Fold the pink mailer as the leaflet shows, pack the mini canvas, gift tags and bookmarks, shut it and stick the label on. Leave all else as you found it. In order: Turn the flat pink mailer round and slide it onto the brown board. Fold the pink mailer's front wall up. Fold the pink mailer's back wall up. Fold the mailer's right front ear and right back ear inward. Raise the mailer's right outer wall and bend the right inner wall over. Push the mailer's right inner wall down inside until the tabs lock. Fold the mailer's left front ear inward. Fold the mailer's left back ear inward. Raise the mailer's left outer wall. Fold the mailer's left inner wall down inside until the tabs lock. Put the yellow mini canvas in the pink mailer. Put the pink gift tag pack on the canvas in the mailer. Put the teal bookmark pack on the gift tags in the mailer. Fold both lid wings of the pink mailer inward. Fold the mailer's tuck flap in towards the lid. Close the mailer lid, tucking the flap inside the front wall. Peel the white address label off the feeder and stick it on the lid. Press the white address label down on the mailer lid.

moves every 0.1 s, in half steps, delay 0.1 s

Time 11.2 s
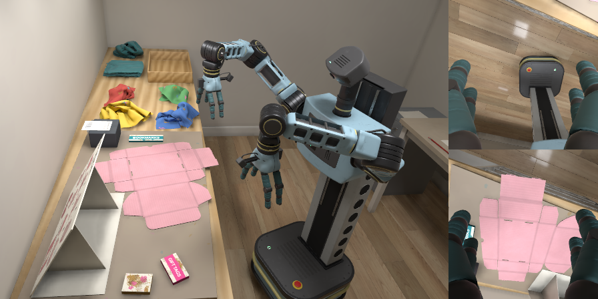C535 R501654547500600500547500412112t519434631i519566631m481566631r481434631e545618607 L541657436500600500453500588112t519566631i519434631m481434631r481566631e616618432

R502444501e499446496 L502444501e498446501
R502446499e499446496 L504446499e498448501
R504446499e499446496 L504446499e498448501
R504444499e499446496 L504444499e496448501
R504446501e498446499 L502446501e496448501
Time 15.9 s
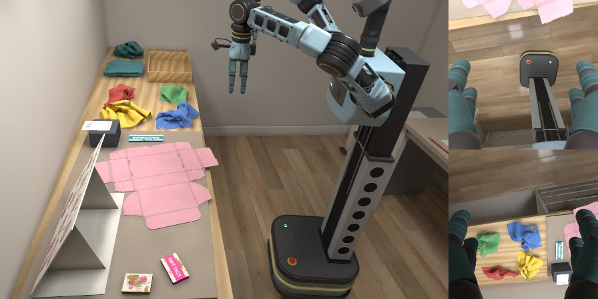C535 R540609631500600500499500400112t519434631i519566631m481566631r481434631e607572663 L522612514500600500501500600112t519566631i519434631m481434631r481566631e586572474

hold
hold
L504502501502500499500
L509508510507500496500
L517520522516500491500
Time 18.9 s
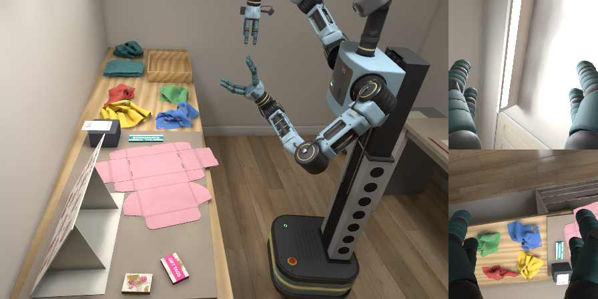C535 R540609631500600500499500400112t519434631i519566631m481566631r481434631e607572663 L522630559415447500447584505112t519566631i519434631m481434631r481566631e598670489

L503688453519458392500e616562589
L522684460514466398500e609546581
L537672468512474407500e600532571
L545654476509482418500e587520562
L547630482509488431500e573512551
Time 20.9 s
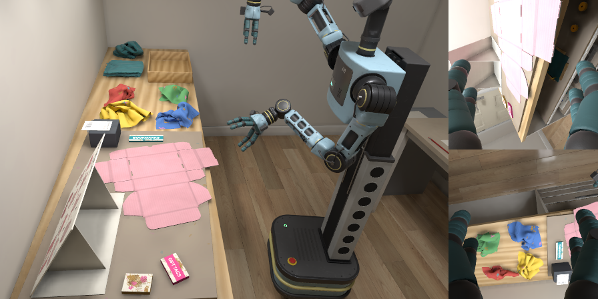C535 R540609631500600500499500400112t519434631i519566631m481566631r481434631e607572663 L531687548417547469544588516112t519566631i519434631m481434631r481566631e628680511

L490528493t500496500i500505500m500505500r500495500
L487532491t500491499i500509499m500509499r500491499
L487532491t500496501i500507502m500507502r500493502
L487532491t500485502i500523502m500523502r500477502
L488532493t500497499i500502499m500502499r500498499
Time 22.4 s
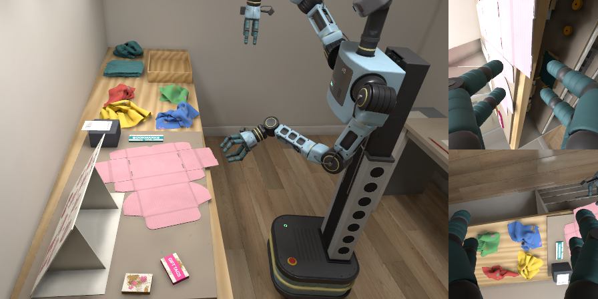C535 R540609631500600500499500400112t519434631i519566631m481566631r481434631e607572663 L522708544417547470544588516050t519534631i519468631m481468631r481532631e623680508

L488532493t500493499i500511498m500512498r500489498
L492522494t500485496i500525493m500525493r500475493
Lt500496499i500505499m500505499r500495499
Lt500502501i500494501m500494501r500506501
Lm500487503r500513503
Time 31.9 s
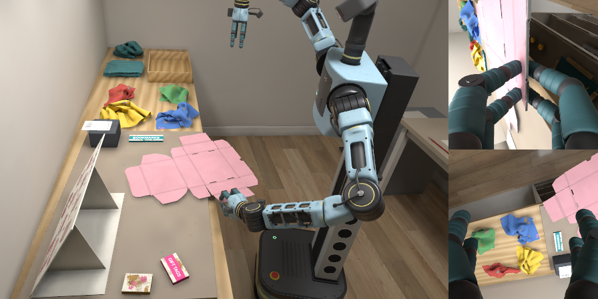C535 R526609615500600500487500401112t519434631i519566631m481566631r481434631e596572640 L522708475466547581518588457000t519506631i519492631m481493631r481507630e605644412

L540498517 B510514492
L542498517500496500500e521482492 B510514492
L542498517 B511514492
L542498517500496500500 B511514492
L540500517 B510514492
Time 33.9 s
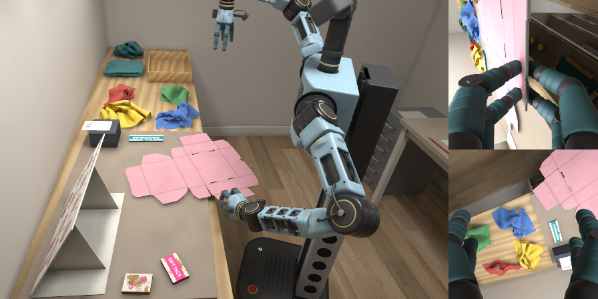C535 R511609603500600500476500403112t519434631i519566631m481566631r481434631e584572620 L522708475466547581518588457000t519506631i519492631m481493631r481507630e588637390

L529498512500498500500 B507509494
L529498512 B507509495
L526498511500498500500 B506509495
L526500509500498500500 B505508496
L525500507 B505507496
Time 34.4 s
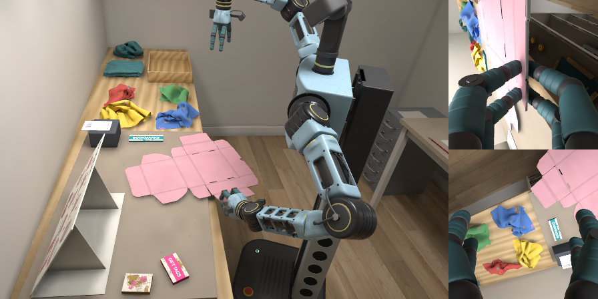C535 R508609601500600500474500403112t519434631i519566631m481566631r481434631e581572616 L522708475466547581518588457000t519506631i519492631m481493631r481507630e585636387

L523500508499498498500 B505507496
L519498509500498500500 B505506496
L517498508e526506511 B505506497
L517500508m500518490r500484492e543512519 B504505497
L516500506e551516525 B503504497
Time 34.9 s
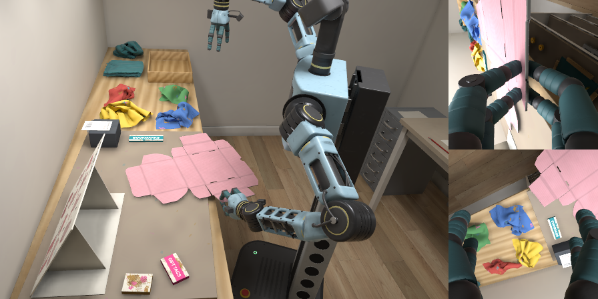C535 R506609599500600500473500404112t519434631i519566631m481566631r481434631e579572613 L522708475466547582518588457000t519506631i519492631m481493631r481507630e585637386

L516500504500498500500e552518529 B503504498
L514498504e545516526 B502504498
L509500502e536512523 B502503498
L509500502e528510519
Le518506513 B501501500
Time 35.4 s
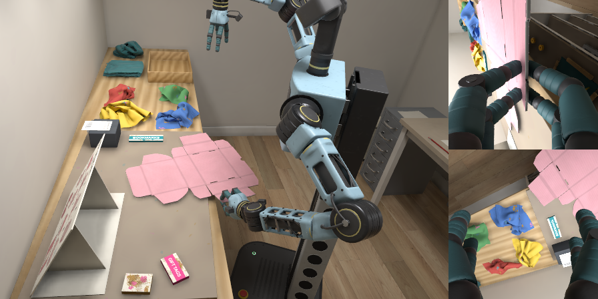C535 R505609599500600500472500404112t519434631i519566631m481566631r481434631e578572612 L522708475466547581518588457000t519506631i519492631m481493630r481507630e591640391

hold
hold
hold
L474500495500514500500
L443500492500526500500
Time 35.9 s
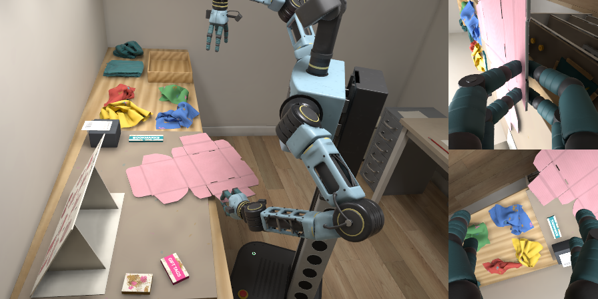C535 R505609599500600500472500404112t519434631i519566631m481566631r481434631e578572612 L522708475467547582517588457000t519506631i519492631m481493630r481507630e591641391

L419500488500532500500
L409498487500532500500
L409498487500530500500e391532490
L409498487500526500500
L411496487498522501500
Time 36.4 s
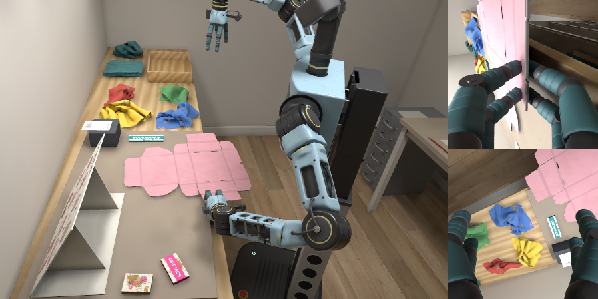C535 R505609599500600500472500404112t519434631i519566631m481566631r481434631e578572612 L505709473486546588507589454000t519506631i519492631m481493630r481507630e570649388

L411496487498520501500
L412496484498518501500
L411498482500516500500
L413498480500514500500
L418498482498512501500t500491496i500515493m500513494r500488494
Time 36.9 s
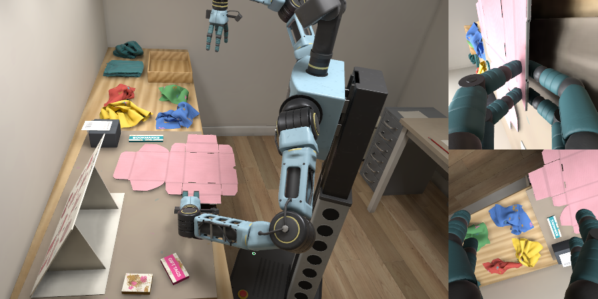C535 R505609599500600500472500404112t519434631i519566631m481566631r481434631e578572612 L486708469498546589501589454000t519506631i519492630m481493630r481507630e553655392

L443494490t500497499i500505498m500505498r500496498
L471490500494502500500t500501500i500499500m500499500r500501500
L491486505492498500500t500503500i500497500m500497500r500503500
L500486508487496500500t500500499i500499500m500500499r500500499
L502494508482496501500t500501500i500498500m500499500r500502500
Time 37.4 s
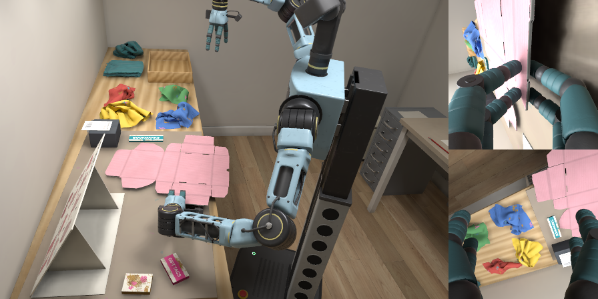C535 R505609599500600500472500404112t519434631i519566631m481566631r481434631e578572612 L479707469500550587500587450003t519509631i519490631m481490631r481509631e547655394

L503502503475498501500t500506500i500494500m500495500r500505500e480468483
L501504481477500500500t500521500i500482500m500480500r500518501
L502498456484500501500t500522499m500482500r500518500
L502490437t500514500i500487500r500515500
L503484432t500504500
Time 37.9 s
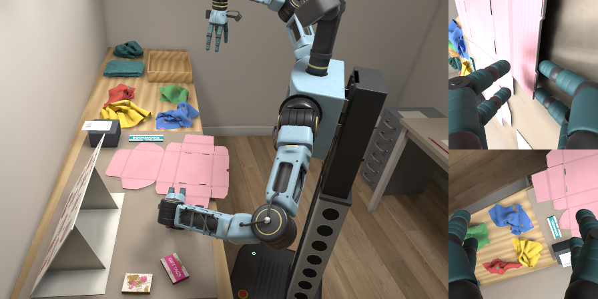C535 R505609599500600500472500404112t519434631i519566631m481566631r481434631e578572612 L479707463499561579500579439039t519529631i519474631m481474631r481526631e545648389

L502486451m500498500r500503500
L501490475t500499500
hold
hold
L502498499
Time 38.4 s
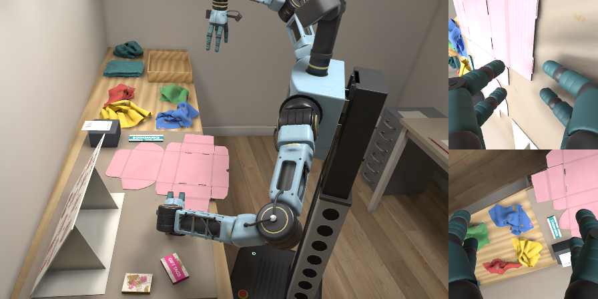C535 R505609599500600500472500404112t519434631i519566631m481566631r481434631e578572612 L479705457499561579500579439041t519529631i519472631m481472631r481529631e546645387

hold
L507482508498486499500t500505500i500495500m500495500r500505500
L513454523496460499500
L516426541496436499500t500509500i500490500m500490500r500509500
L520408553496426499500e538410460
L516398562498426499500t500508500i500491500m500491500r500508500e535446477
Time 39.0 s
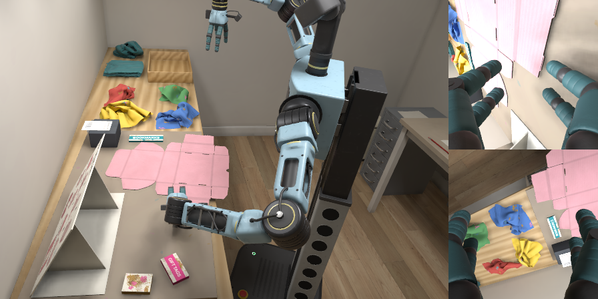C535 R505609599500600500472500404112t519434631i519566631m481566631r481434631e578572612 L479700459486564576512577437050t519534631i519468631m481467631r481533631e550638383

L502390562499428496500i500493500r500506500e526494495
L483384557498428494500t500506500i500493500m500494500r500507500e498522507
L466384547497428490500i500495500m500495500e450514513
L455388540497430490500e393446511
L452402522495438491500t500504500i500495500m500495500r500505500e362334511
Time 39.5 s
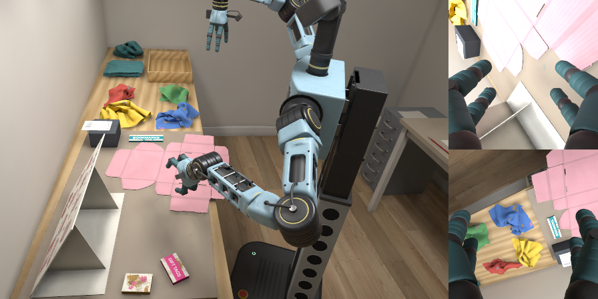C535 R505609599500600500472500404112t519434631i519566631m481566631r481434631e578572612 L477676472452569554548572450071t519544631i519456631m481457631r481543631e547632382

L459418518496450493500i500496500e369284530
L467432514496458493500e400298550
L474436526498464492500t500502500i500498500m500498500r500502500
L468426532497458490500t500503500i500497500m500496500r500503500
L456408536495448489500t500502500i500498500m500498500r500502500
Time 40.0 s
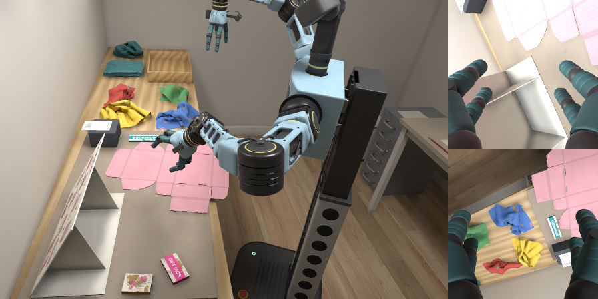C535 R505609599500600500472500404112t519434631i519566631m481566631r481434631e578572612 L469662475442573535565568466078t519547631i519453631m481453631r481547631e528600387

L444392537494438487500t500505500i500495500m500494500r500505500
L437384535492432486500t500502500i500498500m500498500r500503500
L435392527499430484500t500506500i500494500m500494500r500506500e466422606
L436406515510430483500t500502500i500497500m500497500r500503500e467464579
L439424497522430483500t500506500i500494500m500494500r500506500e470492548
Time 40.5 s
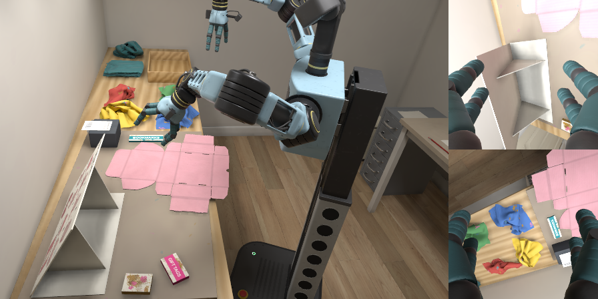C535 R505609599500600500472500404112t519434631i519566631m481566631r481434631e578572612 L456639481441581503581559500089t519553631i519448631m481447631r481553631e516573413

L439440483532430482500t500502500i500497500m500497500r500503500
L438452472539430484500t500505500i500494500m500494500r500506500
L438458466541428484500i500497500m500497500r500503500
L437462462542428486500t500505500i500495500m500495500r500505500
L434464461542430486500t500503500m500498500r500503500
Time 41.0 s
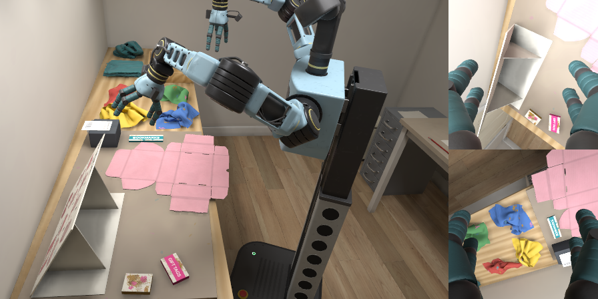C535 R505609599500600500472500404112t519434631i519566631m481566631r481434631e578572612 L444629478452588497576544548101t519559631i519442631m481441631r481559631e513574416

L434466459542430486500t500504500i500495500m500495500r500505500
L433466457542430486500i500497500m500497500r500503500
L433466455542430486500t500504500i500496500m500495500r500504500
L435466456542430486500m500497500
L451474467532444489500
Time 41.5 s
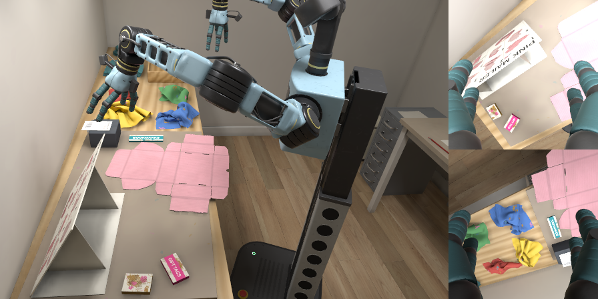C535 R505609599500600500472500404112t519434631i519566631m481566631r481434631e578572612 L429621469464593504539512591112t519565631i519435631m481435631r481565631e509576421

L471484479
hold
hold
hold
hold
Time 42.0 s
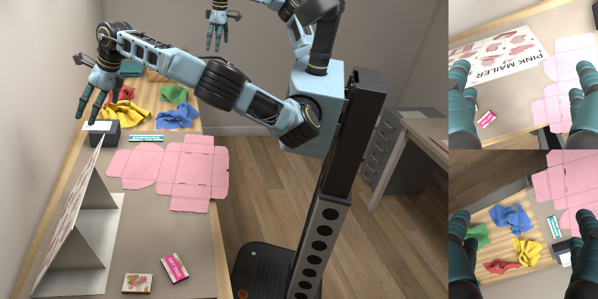C535 R505609599500600500472500404112t519434631i519566631m481566631r481434631e578572612 L423619466467594507521500598112t519566631i519434631m481434631r481566631e507577423

R501500498
R498506492496496501500
R491518476485490504500
R482532453471480508500
R472546427454472513500e490528515
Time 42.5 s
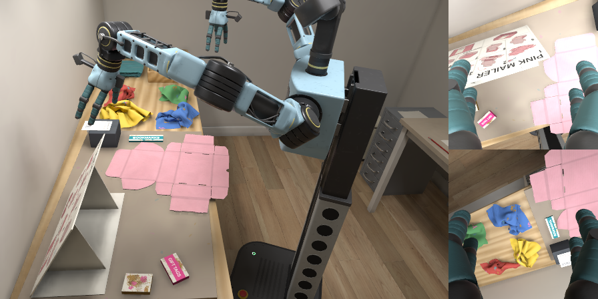C535 R504610596499600495475495403112t519434631i519566631m481566631r481434631e578573613 L423619465467594507521500598112t519566631i519434631m481434631r481566631e507577423

R464554400437466520500e490538522
R460552376421464529500e489550528
R455542359407470538500e491564534
R450520356395482547500e496574537
R441498369388500552500e503582539
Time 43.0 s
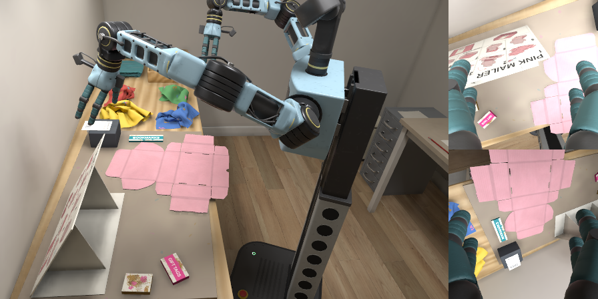C535 R496620576491588454499454411112t519434631i519566631m481566631r481434631e576580617 L423619466467594507521500598112t519566631i519434631m481434631r481566631e507577423

R429478400387524554500e511588538
R415474444393550548500e516590535
R404486491406576534500e521588529
R398516530424594512500e521580523
R403556553444604487500e513568515
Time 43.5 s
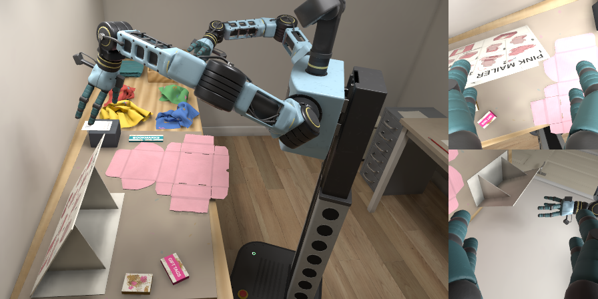C535 R480616555457526413515408465112t519434631i519566631m481566631r481434631e578597624 L423619466467594507521500598112t519566631i519434631m481434631r481566631e507577423

R420598555460602464500
R448632542475594443500e486550502
R481656522485584427500e475550499
R518670503494572416500e467544493
R556676486500560408500e461546488
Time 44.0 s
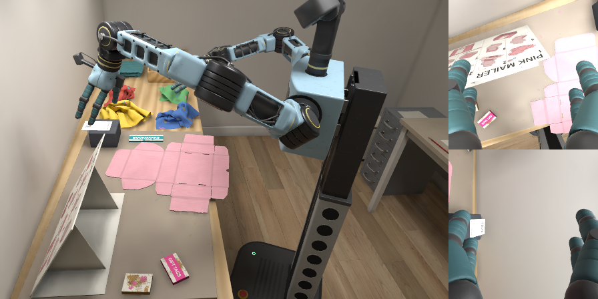C535 R463638565413527458472404496112t519434631i519566631m481566631r481434631e576611626 L423618466467594507521500598112t519566631i519434631m481434631r481566631e507577423

R591672475508548406500e461540488
R620656469512536407500e463540486
R639634470517526410500e464540483
R648608471519516415500e471538486
R645584476521508423500e473536485
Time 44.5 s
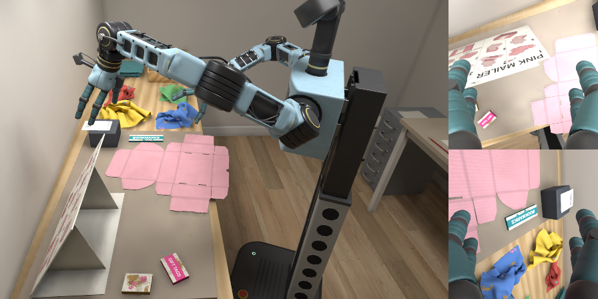C535 R483672561439578486421439507112t519434631i519566631m481566631r481434631e570619623 L423619465467594507521500598112t519566631i519434631m481434631r481566631e507577423

R636560481520502432500e477534486
R619542486519500442500e482532489
R596526493516498454500e485524490
R571516494511496468500e487514491
R545508497508498479500e493512496
